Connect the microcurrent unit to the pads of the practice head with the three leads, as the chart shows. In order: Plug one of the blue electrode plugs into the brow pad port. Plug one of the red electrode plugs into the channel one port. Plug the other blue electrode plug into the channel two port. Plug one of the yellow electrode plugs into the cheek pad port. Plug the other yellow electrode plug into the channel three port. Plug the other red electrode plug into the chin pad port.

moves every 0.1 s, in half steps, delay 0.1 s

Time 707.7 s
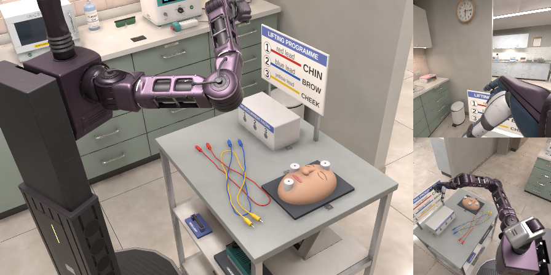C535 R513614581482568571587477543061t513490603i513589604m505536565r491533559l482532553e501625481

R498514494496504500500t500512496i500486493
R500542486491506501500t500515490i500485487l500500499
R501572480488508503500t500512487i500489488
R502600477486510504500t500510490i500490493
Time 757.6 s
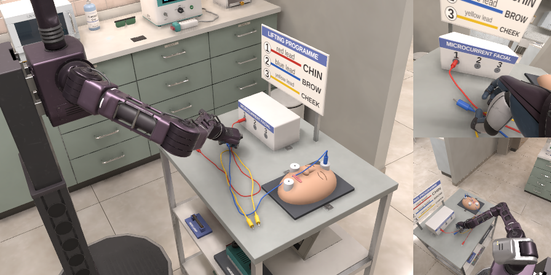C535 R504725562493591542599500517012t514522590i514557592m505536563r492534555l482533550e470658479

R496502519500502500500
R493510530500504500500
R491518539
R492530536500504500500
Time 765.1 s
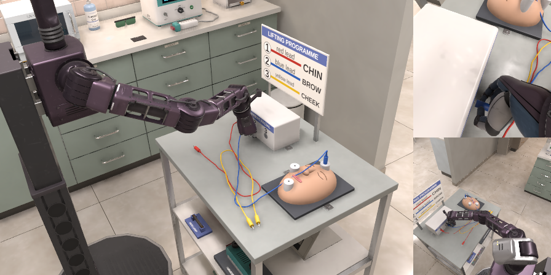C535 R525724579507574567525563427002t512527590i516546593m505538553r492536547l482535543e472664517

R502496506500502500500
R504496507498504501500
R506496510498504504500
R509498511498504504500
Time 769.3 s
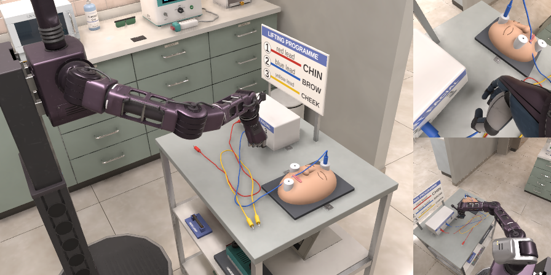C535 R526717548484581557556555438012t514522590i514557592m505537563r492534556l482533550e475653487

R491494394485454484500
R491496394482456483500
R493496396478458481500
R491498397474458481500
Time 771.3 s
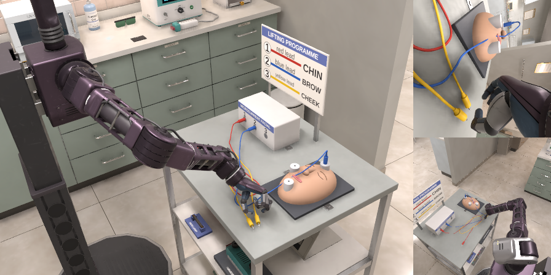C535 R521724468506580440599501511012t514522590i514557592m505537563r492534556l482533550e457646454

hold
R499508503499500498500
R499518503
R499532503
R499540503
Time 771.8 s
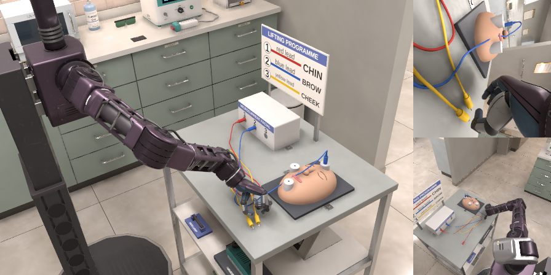C535 R521726469506580440599500511012t514522590i514557592m505537563r492534556l482533550e458647455

R499536503
R498526501t500505500i501495500
R497518499
R498516497i501495500
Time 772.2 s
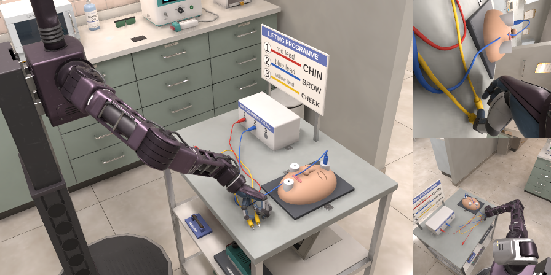C535 R521732470506580440599500510008t510525589i515555592m505537563r492534556l482533550e459651458

Ri500495500
Ri500495500
Rt506500502i501495500
Rt505498502i500498500
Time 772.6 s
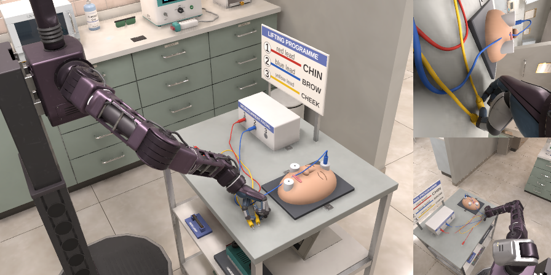C535 R521732469506580440599500510003t509528589i515549592m505537563r492534556l482533550e459651458

Rt506504499i501494496m500500499r500500499l500500499
Rt507511495i503488491m500500497r500500497l500500498
Rt508516493i504484488l501500498
Rt507515493m500500497l501500498
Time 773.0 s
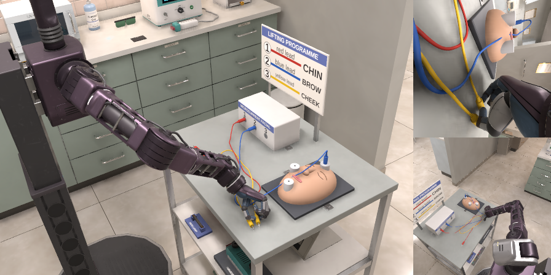C535 R521732469506580440599500510002t509528589i515548592m505537561r492534555l482533549e459651458

Rt507517492i504482488m500500497r500500498l501500498
Rr500500498
Rm500500497r500500498l500500498
hold
Rm500500497r500500498l500500498
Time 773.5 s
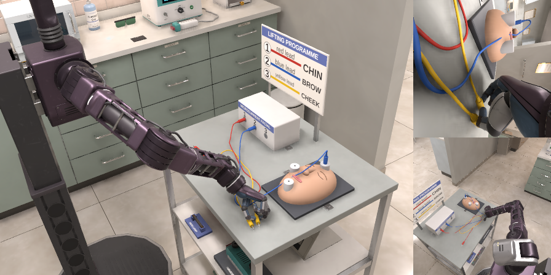C535 R521732469506580440599500510002t509528589i515548592m506537556r492534551l483533546e459651458

hold
R499510498
Rt504509497i502490495
Rt500500499i500499500m500500501r500500501l500500501
Rt500498500i500502500
Rt500495501i499504500
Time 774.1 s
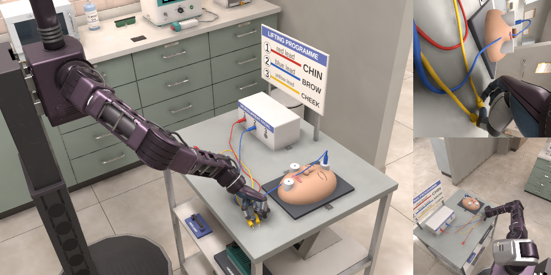C535 R521732469506580440599500510002t509528588i516548593m506537554r492534549l482533544e459651458

Rt502491502i498509499m500500502r500500501l500500501
Rt505491503i498510499m500500504r500500503l500500502
Rt507492503i499507499m500500505r500500503l500500503
R496506498t511494503i500501500m500500505r500501503l500500503
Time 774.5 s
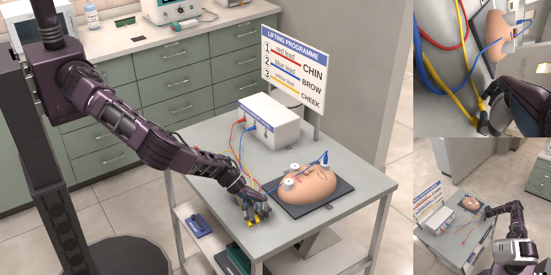C535 R521733469506580440599500510012t506522588i514556592m506537557r492534551l482533546e459652458

R497502499r500500502
R497492499t512497502
R497490502t514497502i500499500r500500501l500500501
R497492502t512499502m500500501
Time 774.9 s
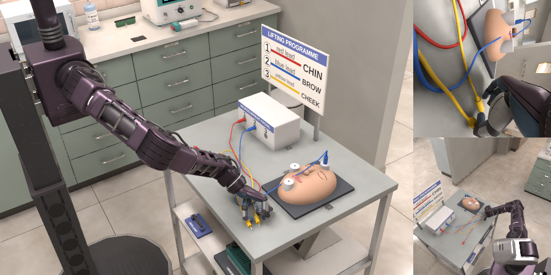C535 R521731469506580440599501511017t513518590i514557592m506537562r492534554l482533549e458650457

hold
hold
Rt503500501
hold
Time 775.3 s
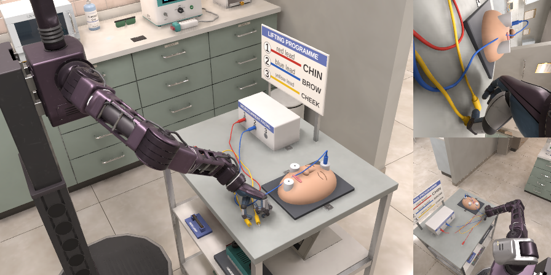C535 R521730469506580440599500511016t519518591i514557591m506536562r492534555l482533550e458650457

Rt502500501
Rt501500500
Rt500500501
R497494499t499500500
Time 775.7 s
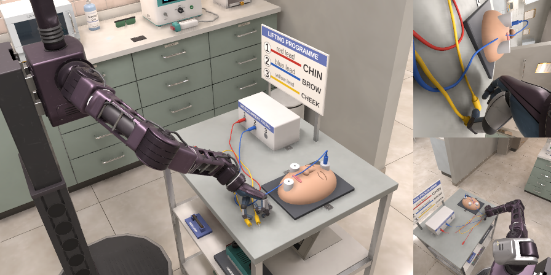C535 R521730469506580440599500511016t519519591i514557591m506536562r492534555l482533550e458650457

R499480498t498500500
R499460498t497501499
R499448498t497503499
hold
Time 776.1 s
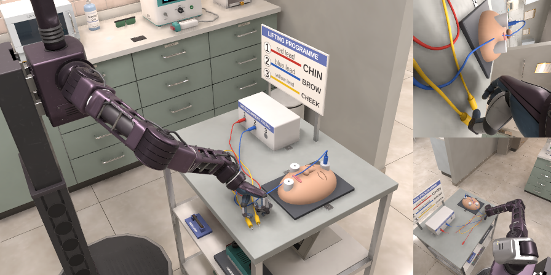C535 R521725469506580440599500511015t516520591i514557591m506536562r492534555l482533550e457647454

R500500500t499502500
R500518500t499501500
hold
hold
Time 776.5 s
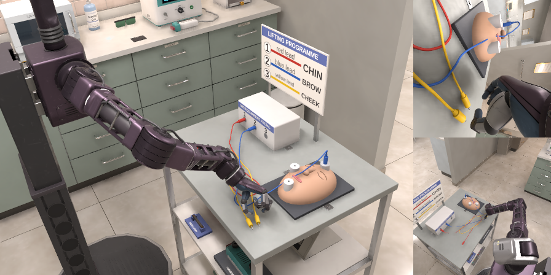C535 R521725468506580440599500511012t514522591i514557591m506536562r492534555l482533550e457647454

hold
R498506504500498500500
R497518507500496500500e508502509
R497532507e509510513
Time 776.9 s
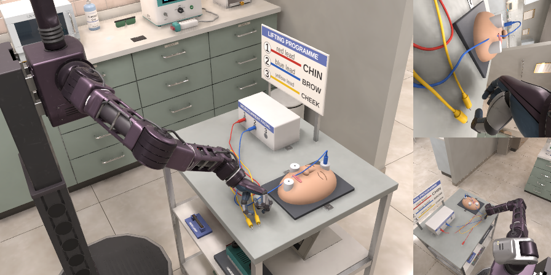C535 R521726469507580440599500511012t514522591i514557591m506536562r492534555l482533550e458647455

R500536504
R498534501
R498524501t500504500i500495500
R496518500
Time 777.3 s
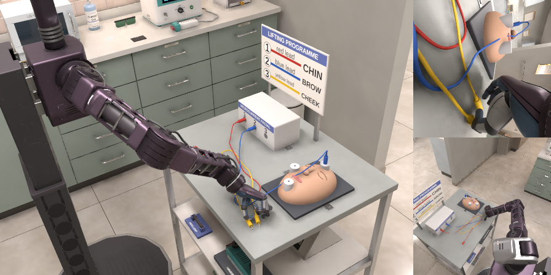C535 R521732469508580440599500512011t511523590i514557591m506536562r492534555l482533550e459650458

Ri501495500
Rt505502501i500495500
Ri501495500
Rt506502501i501495500
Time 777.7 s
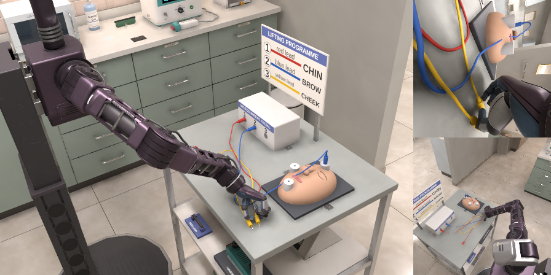C535 R521732470507580440599500512005t509526589i515551592m506536562r492534555l482533550e459651458

Rt506497501i501495500
Rt505501500i500497498
Rt506509497i501492495m500500498r500500499l500500499
Rt507516493i503487490m500500497r500500497l501500498
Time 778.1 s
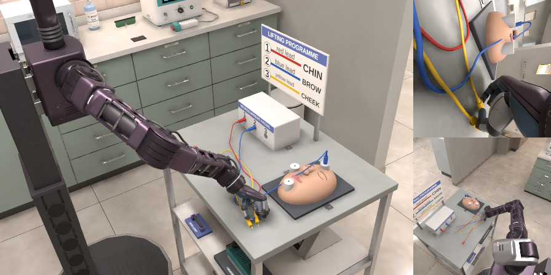C535 R521732470507580440599501512003t509526589i515547592m506536562r492534555l482533550e459651458

Rt507517491i503485489
Rt507518490i504483488m500500497l501501498
Rm500500497r499500498l500500498
Rr499500498l500500498
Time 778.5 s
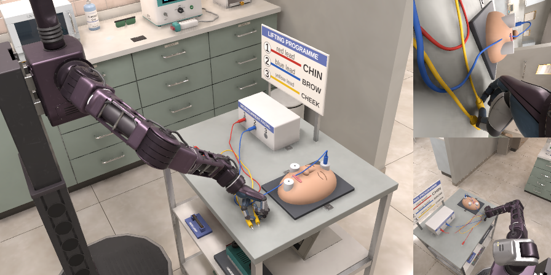C535 R521732470507580440599500512002t509527589i516547592m506537559r492534552l483533547e459651458

Rm500500497r500500498l500500498
hold
Rm500500497r500501498l500501498
hold
Rt504510496i502490495m500500499r500500499
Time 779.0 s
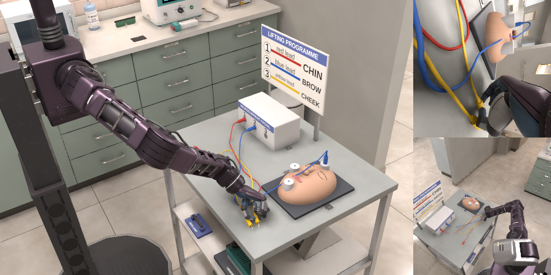C535 R521732470507580440599500512002t509527590i515548592m506537554r492535549l482534544e459651458

Rt500499500i500499500m500500501r500499501l500499501
R499510498t500497500i499502500l500500501
Rt500495501i498504500l500500501
R498506497t502491502i498510499m500500503r500500502l500500501
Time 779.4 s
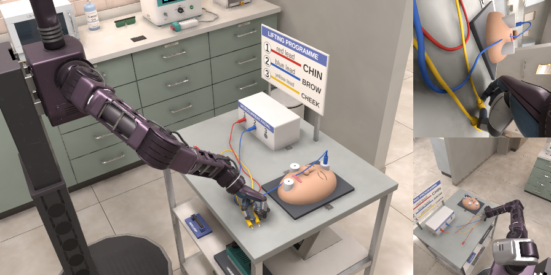C535 R521733470507580440599500512005t507526589i515549592m506537555r492534550l482534545e459651458

Rt506492502m500500505l501499503
Rt507493502i499505500m500500505
Rt509496501i500501500m500500504r500500502l500500503
R497502499t511498501l500500502
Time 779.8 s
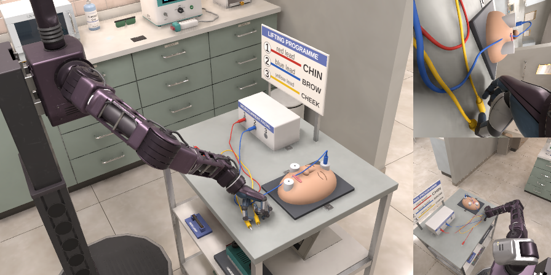C535 R521732469507580440599500512015t507519589i514557592m506536560r492534552l482533548e459651458

R497492499t512498501m500500502r500500502
R496488500t513499501r500500502l500500501
Rl500500501
R497498502t507500501r500500502
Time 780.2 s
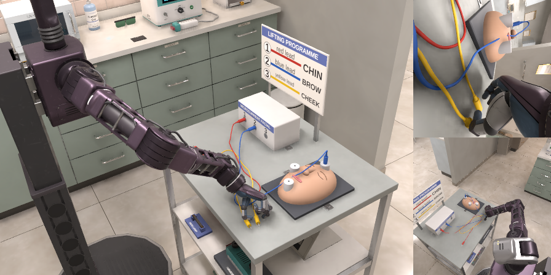C535 R521731469507580440599501512016t517518590i514557591m506536562r492534554l482533549e459650457

Rt504500501
hold
Rt501500501
hold
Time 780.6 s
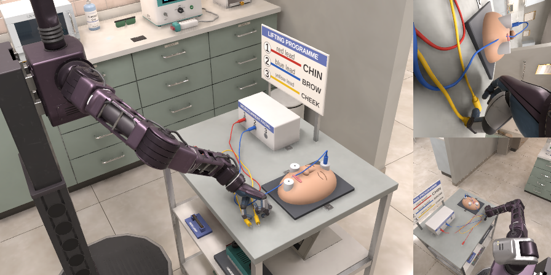C535 R521730469507580440599500512015t520519591i514557591m506536562r492534556l482533550e459649457

R498492501t500501501
R499478498t499501501
R501460497t496502500
R499448498501500497500t495502499
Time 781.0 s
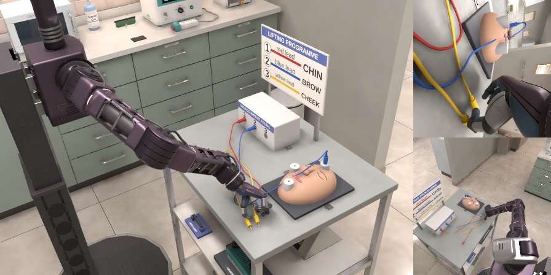C535 R521727469507580440599500512014t518520591i514557591m506536562r492534556l482533550e458647455

R499466498
R499500498
R500518500
hold
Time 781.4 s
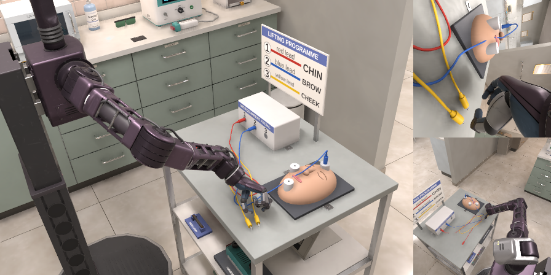C535 R521724468508580441599499512013t515522590i514557591m506536562r492534556l482533550e457646454

hold
hold
R497508502498498501500
R498518504
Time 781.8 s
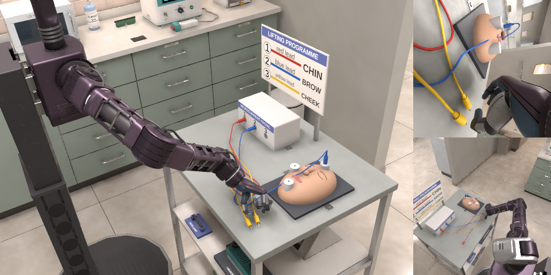C535 R521725469508580440599499513013t515522590i514557591m506536562r492534556l482533550e457647454

R498530504498498501500
R498538504500498500500
R497534502500498500500
R497526502t500504500i501495500
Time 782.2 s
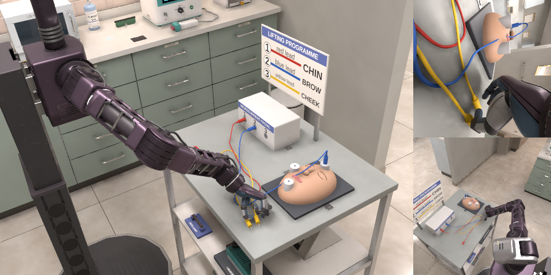C535 R521731469509580440599500514012t513523590i514557591m506536562r492534556l482533550e458650457

R497518499
Ri500495500
Rt505502501i500495500
Ri500495500
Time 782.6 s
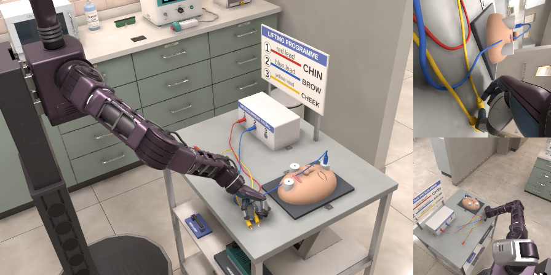C535 R521732470508580440599500514006t509526589i515552591m506536562r492534556l482533550e459651457

Rt505502501i500495500
Rt505497501i501495500
Rt505499501i500499500
Rt505506498i501494496m500500499r500500499l500500499
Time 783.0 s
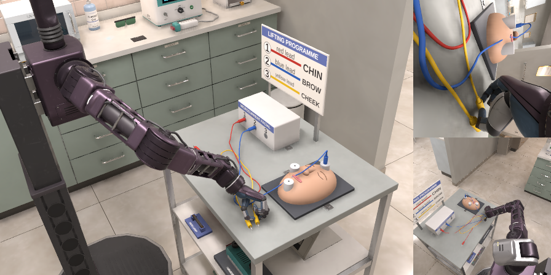C535 R521732470508580440599501514004t509526589i516547592m506536562r492534556l482533550e459651457

Rt506514495i502489492m500500497r500500497l501500498
Rt507517491i504485488
Rm500500497l501500498
Rt507518491i503482488m500500497r500500498l500500498
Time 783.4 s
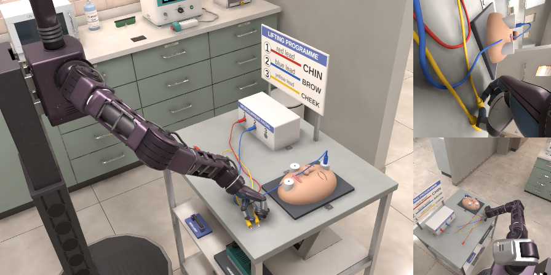C535 R521732469508580440599500514002t510527589i515548592m506537559r492534553l483533548e459651457

Rr500500498
Rm500500497r500500498l500500498
hold
Rm500500497r500500498l500501498
hold
R498508497t504510496i502490495m500500499
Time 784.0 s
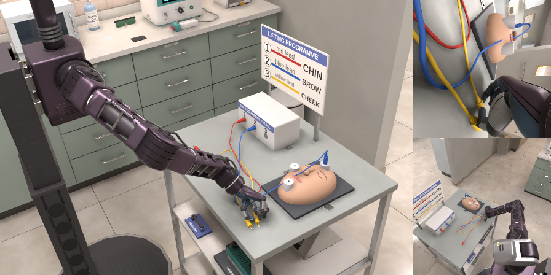C535 R521732469509580440599500514002t510527590i516548592m506537555r492533550l482533545e458651457

Rt501500500i500499500m500500502r500500501l500499501
R499510498t500497500i499502500m500500502
Rt499495501i497505500
Rt501491502i498510499m500500502r500500502l500500501
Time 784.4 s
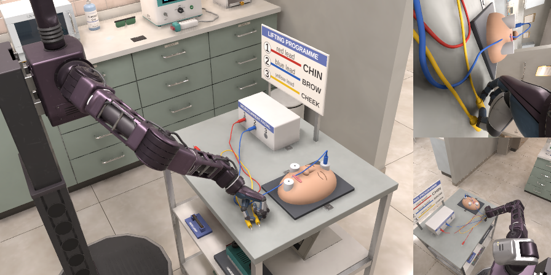C535 R521733469509580440599500514003t508527589i516549592m506537556r492533550l482533545e458651457

Rt505491503i498510500m500500504r500500503l500500502
Rt507493502m500500505l500500503
Rt509496501i499501500r500501503
R497500499t511497501m499500503r500500502l500500502
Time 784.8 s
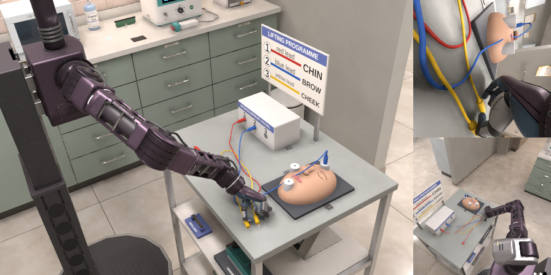C535 R521733469508580440599500514016t507519590i514559592m506536560r492533553l482533548e459651457

R497490499t512498501i500498500
R497488502t512498501m500500501l500500501
R497492502t510499501
Rt506500501
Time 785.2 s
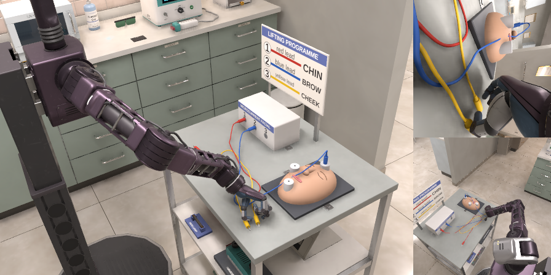C535 R521731469508580440599501514017t516517590i514557592m505536562r492533555l482533549e458650456

Rt504501501
Rt502501500l501500501
Rt501501500
Rt500501500
